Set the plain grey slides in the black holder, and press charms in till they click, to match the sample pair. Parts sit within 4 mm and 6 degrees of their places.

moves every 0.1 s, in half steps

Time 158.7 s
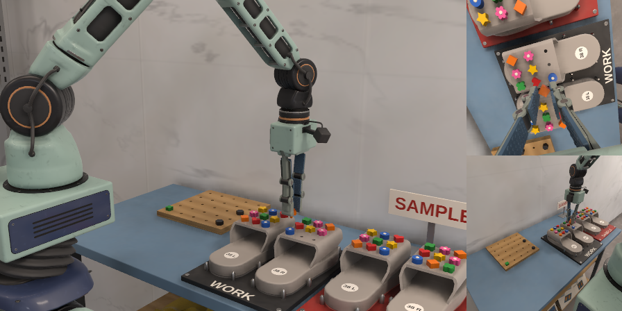C514 R533593521500600500438500422022e475464491

R523510448
R515512470
R506510485
hold
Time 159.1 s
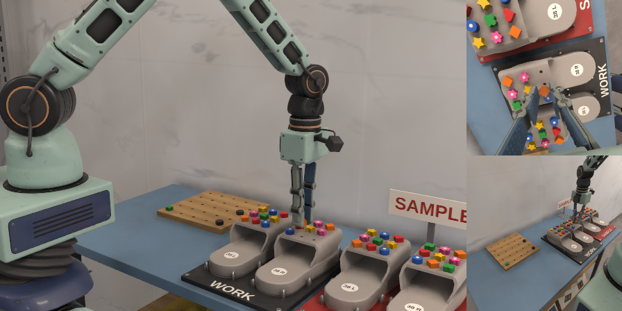C514 R537595513500600500438500422022e477466487

hold
hold
R500510500
R500520500
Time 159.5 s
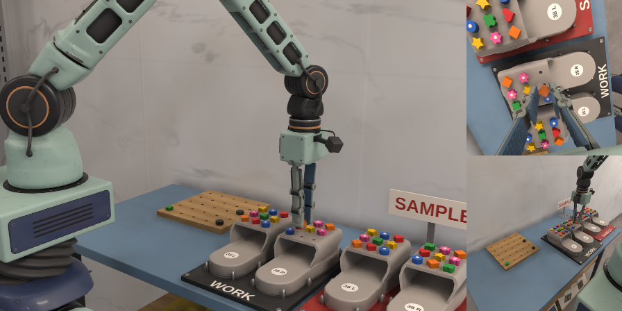C514 R537595513500600500438500422022e477466488

R501522502
R501518502
R500518500
R500520500
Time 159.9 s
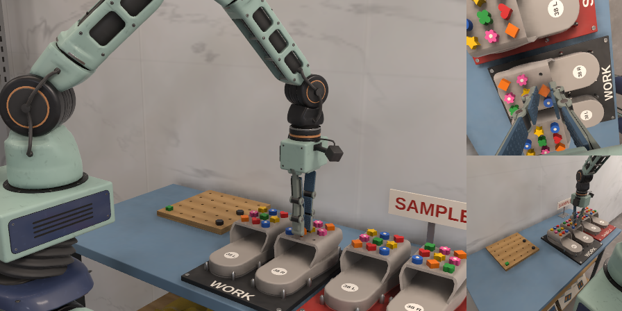C514 R537600513500600500438500422022e479469488

R498518501
R498514501
R498514501501500502500
hold
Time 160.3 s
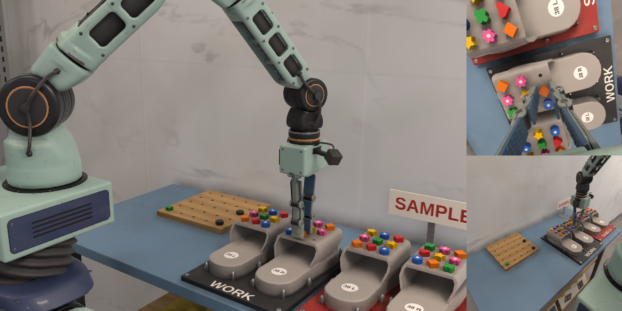C514 R537601513501600500438500422022e480469489

hold
R498508501
R498502501501500502510e501502492
R498500501501500502505e501502492
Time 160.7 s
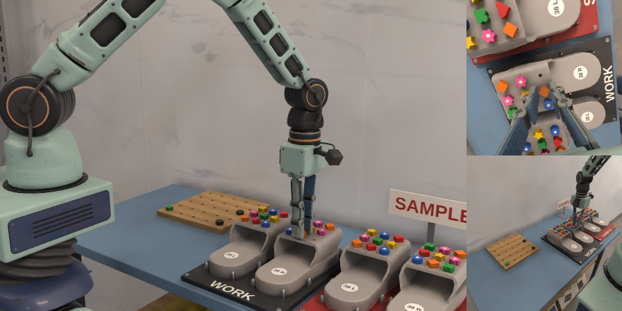C514 R537601513500600500438500422022e480469488

Re500502497
hold
hold
hold
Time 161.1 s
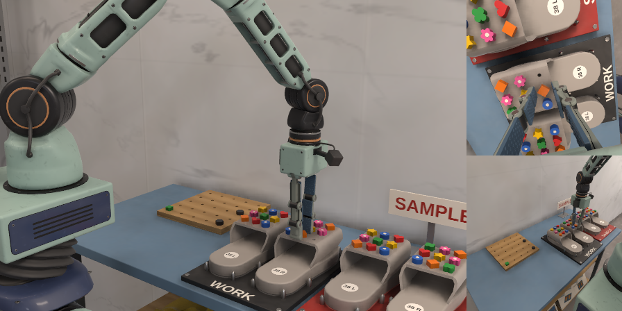C514 R537601513500600500438500422032e480470488

hold
hold
R500498500
R498484501
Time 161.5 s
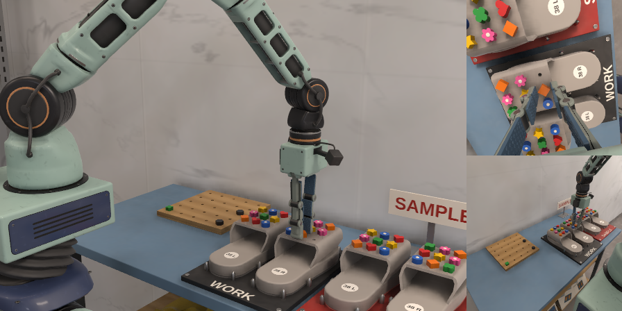C514 R537601513500600500438500422027e480469488

R495470507500500500505
R477466526
R455472549
R442482568
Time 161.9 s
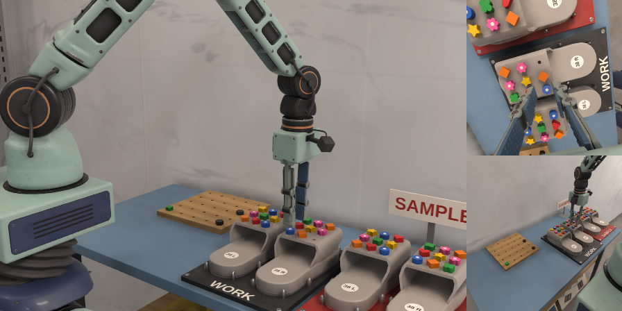C514 R534595517500600501438501422032e474464490

R432490575e472478535
R431498576e476484537
R430504579500500500500e477488542
R429508581e480492545
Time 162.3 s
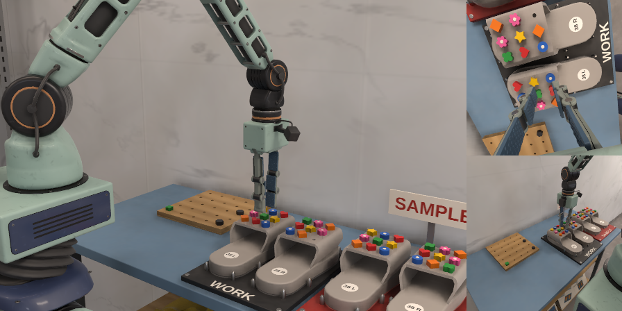C514 R517594535500600500438500422032e468460499

R432508578e482496545
R432510578e482498545
R432512578500500500500e484502547
R432514578
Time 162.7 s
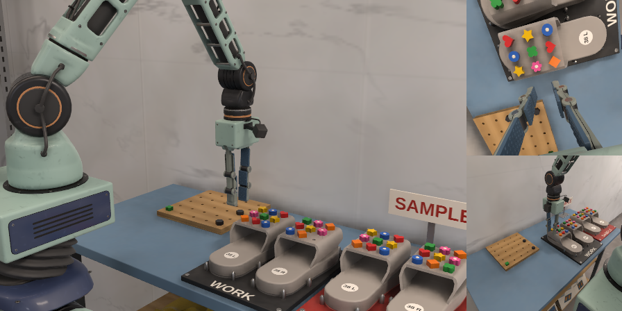C514 R502596552500600500438500422032e464460509

R431516576
R429518578
R432518578
R432518578
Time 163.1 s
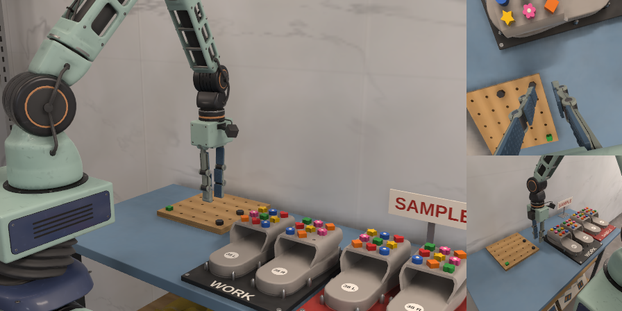C514 R487600569500600500438500422032e460462521

R433518577e483518552
R433522577e484522554
R432524578e480524558
R432526578e475528559
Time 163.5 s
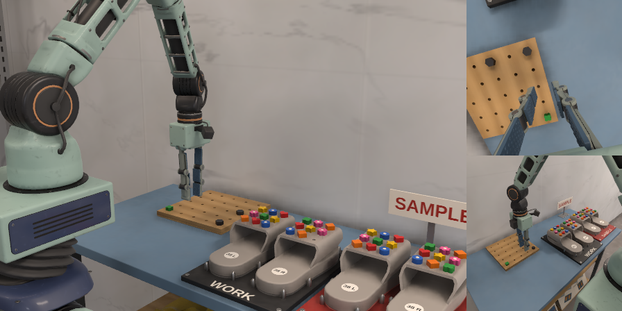C514 R472604586500600499438500422032e455466534

R434526574e476530556
R442526565e477530552
R451526555e481528543
R467524539
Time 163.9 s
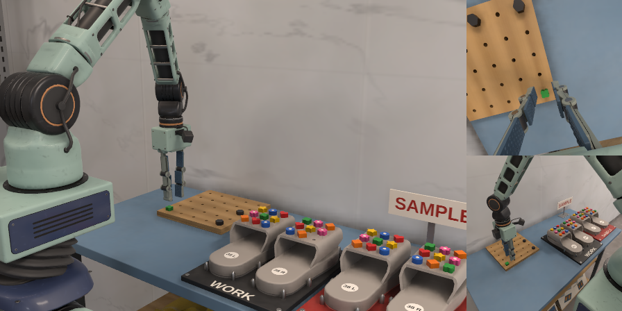C514 R459610600500600499438499422032e450473545

R482520522
R493512508
hold
hold
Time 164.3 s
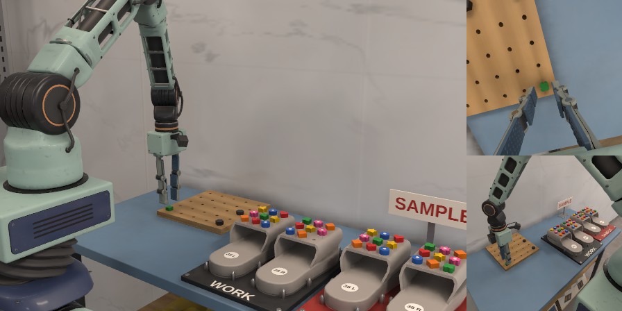C514 R456613603500600500438500422032e449475548

hold
R500514500
R498526501
R498526501
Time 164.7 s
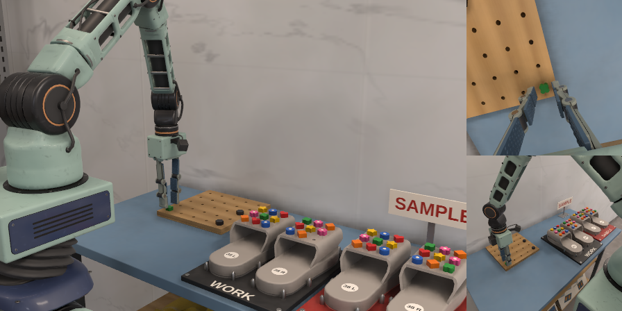C514 R456617603500600500438500422032e450477549

R500520500
hold
hold
R500500500
R500500500500498500476
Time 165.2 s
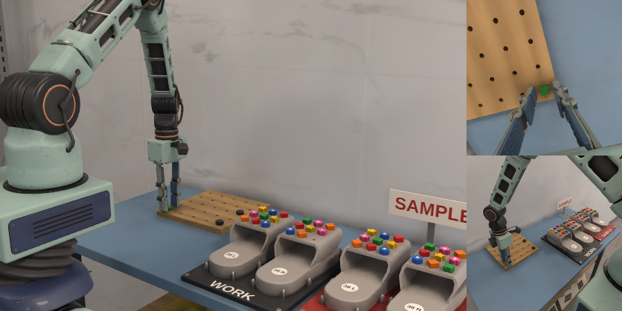C514 R456618603500600500438500422032e450479551

hold
hold
hold
hold
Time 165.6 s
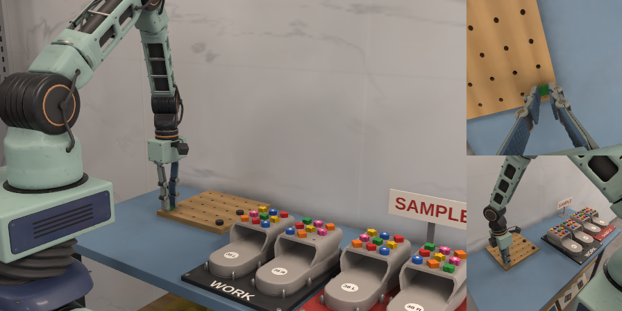C514 R456618603500600500438500421017e450479551

hold
R500492500
R500478500
R507464492
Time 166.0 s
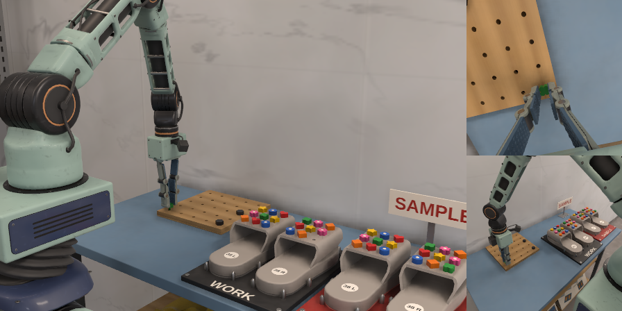C514 R456615603500600500438500421017e450477550

R520454476
R537454457
R553458439
R563464429e529466438
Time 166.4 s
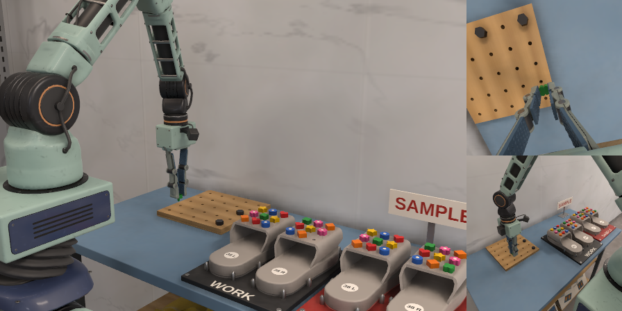C514 R466606593500600501438501421017e452469540

R568470425e531470436
R568474425e528476442
R569478424e523478443
R569480424e522482444
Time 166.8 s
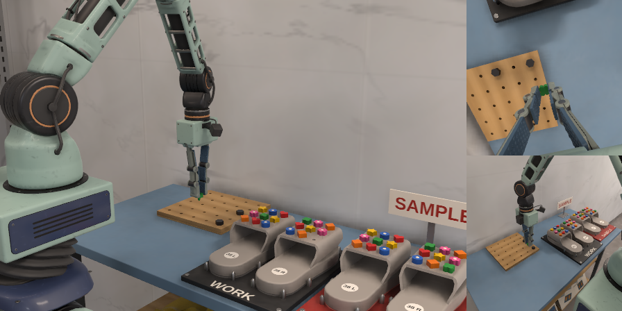C514 R481600576500600501438500421017e458463526

R568482425e520484445
R567482423e519488447
R569484424
R571486422
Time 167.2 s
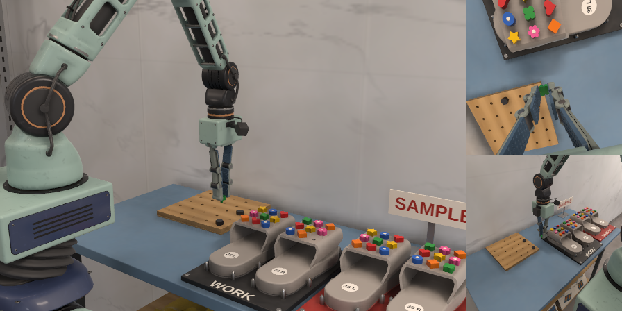C514 R496597560500600501439500421017e462460514

R569486424
R569486424
R571488422500502500500
R571490422e524504453
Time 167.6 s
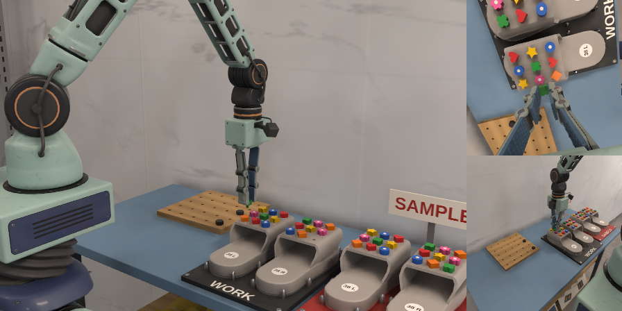C514 R509594545500600501438500421017e466459504

R569492424e525508454
R569492424e523510458
R569494424e521514460
R571496422e524516460
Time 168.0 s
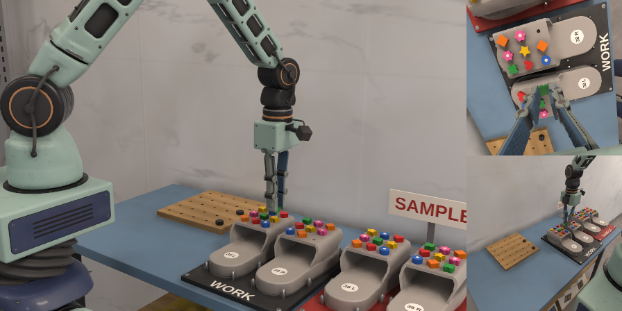C514 R526592526500600501438500422017e471462494

R571498422e525520461
R566502426e526522466
R557506436e524522473
R544508452e522520480
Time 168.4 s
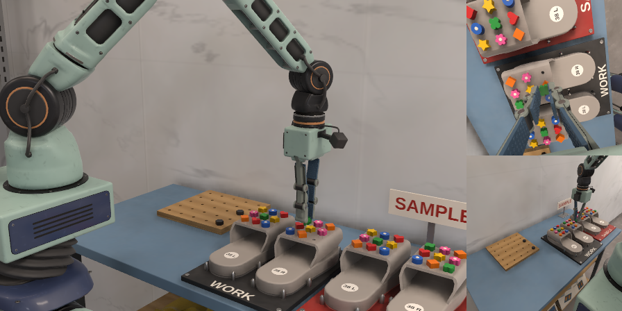C514 R540593511500600501438500422017e476466486

R528512467
R516510485
hold
hold
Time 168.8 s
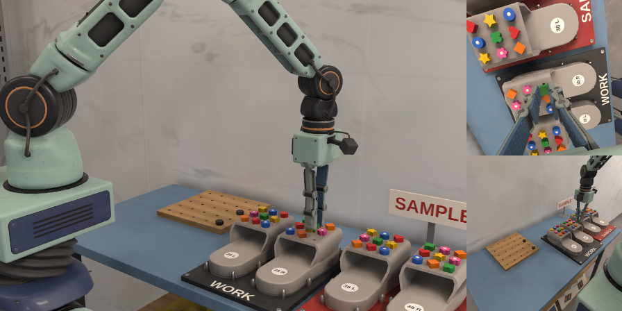C514 R543594508500600500438500422017e479469484

R500500500
hold
R500508500
R500518500500498500500
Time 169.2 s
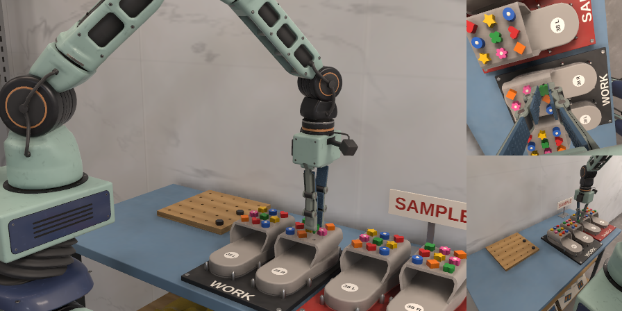C514 R543596508500600500438500422017e479469485

R501524502
R500522500
R500520500
R500520500
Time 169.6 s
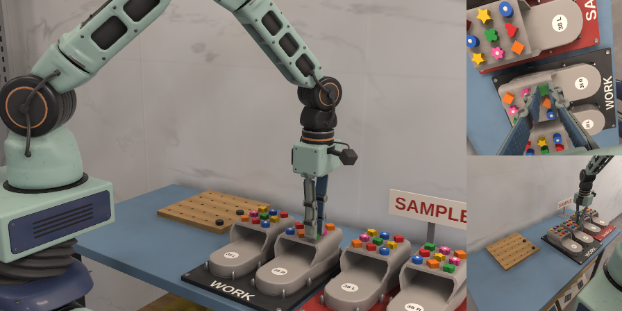C514 R543600508500600500439500421017e481471485

R500518500
R500518500
R500522500
hold
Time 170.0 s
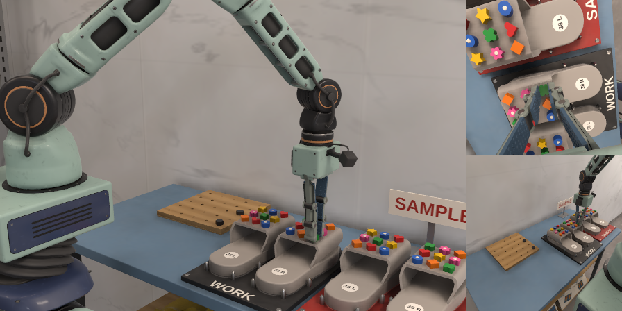C514 R543601508501600500439501421017e482472486

hold
R500510500
R500504500498500501510
R500502500498500501505
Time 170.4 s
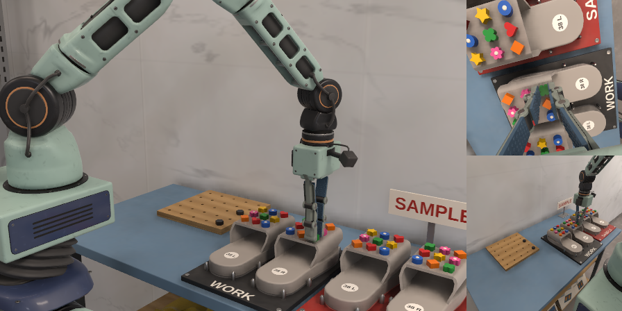C514 R543601508500600500438500421020e482472486

R500502500500500500500
hold
R500496500
R498484501
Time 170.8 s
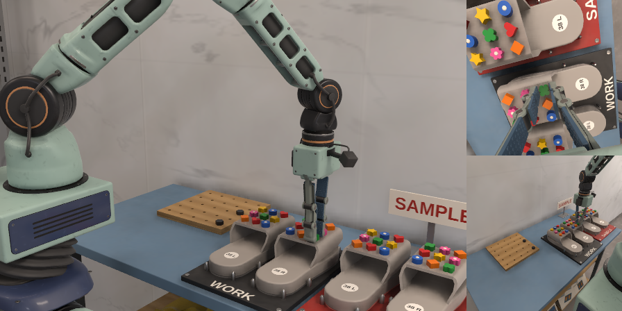C514 R543601508500600500438500421022e482472486

R495468504500500500540
R483452511500500500540
R472440520500500500540
R460432527500500500540e453456502
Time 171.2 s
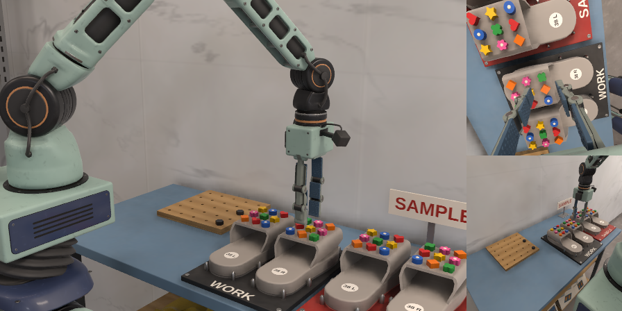C514 R538589511501600500438500421053e476465486

R452426533501500502540
R449426536501500502540
R449430539498500501540
R452440533498500501540
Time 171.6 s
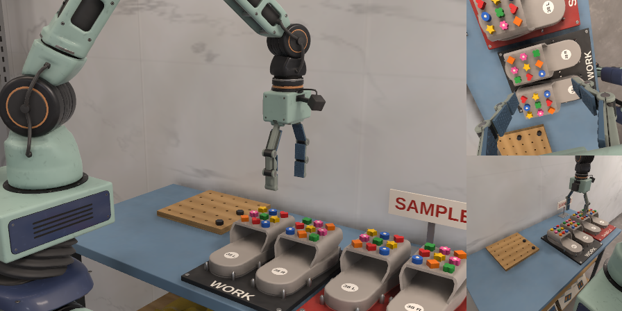C514 R527574519501600500439500421110e463455488

R459450528500500503535
R469468522
R480484516
R491494508
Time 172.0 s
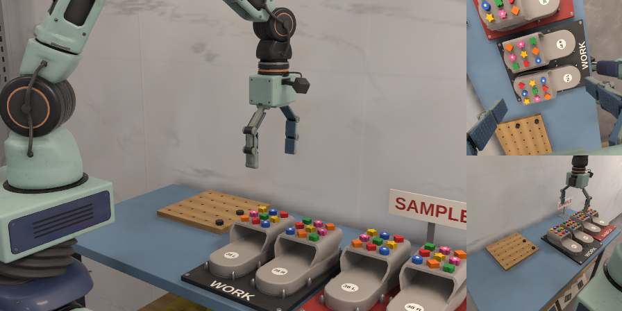C514 R521568524500600500439500421138e455451490

hold
hold
hold
hold
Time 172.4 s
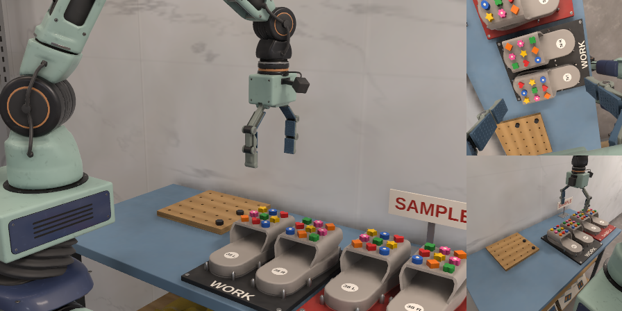C514 R521568524500600500439500421138e455451490

hold
hold
hold
hold
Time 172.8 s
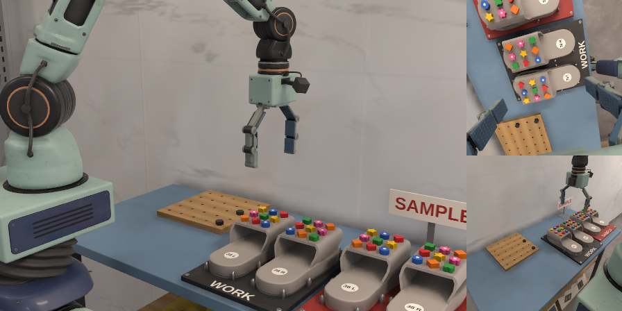C514 R521568523500600500439500421138e455451490

hold
hold
hold
hold
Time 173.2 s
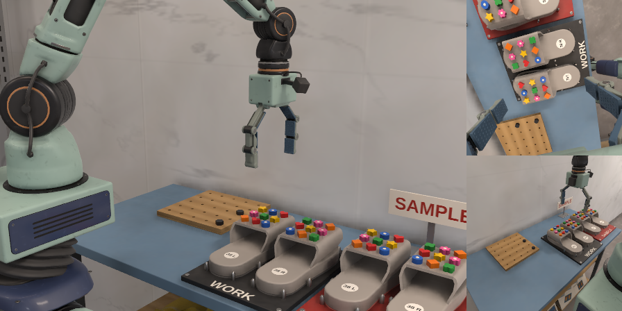C514 R521568523500600500439500421138e455451490

done
